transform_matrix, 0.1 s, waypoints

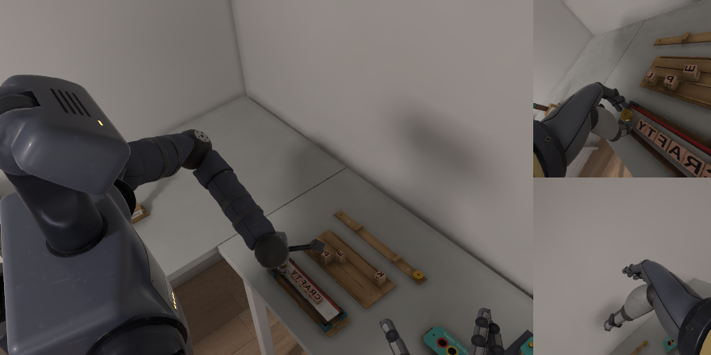R 417 -277 1305, 50 87 3, 85 -50 20, 96, tips 15 -12 123, 21 106 124, 4 106 125, -13 107 122, -28 104 102. L 405 229 866, 2 5 -100, -36 -93 -5, 31, tips 15 -24 124, 24 -70 126, 7 -70 125, -10 -40 66, -22 -39 60. Camera 145 -516 1878, 24 70 -67, 90 -42 -12
right matrix: -0.187 0.846 0.500 0.417 0.070 -0.496 0.866 -0.277 0.980 0.197 0.033 1.305; gripper: 0.096; thumb: 0.015 -0.012 0.123; index: 0.021 0.106 0.124; middle: 0.004 0.106 0.125; ring: -0.013 0.107 0.122; little: -0.028 0.104 0.102
left matrix: 0.932 -0.362 0.019 0.405 -0.363 -0.931 0.046 0.229 0.001 -0.050 -0.999 0.866; gripper: 0.031; thumb: 0.015 -0.024 0.124; index: 0.024 -0.070 0.126; middle: 0.007 -0.070 0.125; ring: -0.010 -0.040 0.066; little: -0.022 -0.039 0.060

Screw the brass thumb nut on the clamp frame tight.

right matrix: -0.187 0.847 0.498 0.418 0.070 -0.495 0.866 -0.276 0.980 0.196 0.033 1.305
left matrix: 0.966 -0.259 0.018 0.406 -0.259 -0.964 0.051 0.229 0.004 -0.054 -0.999 0.866; gripper: 0.030; index: 0.024 -0.071 0.126; middle: 0.007 -0.069 0.125; ring: -0.010 -0.040 0.065; little: -0.021 -0.039 0.059
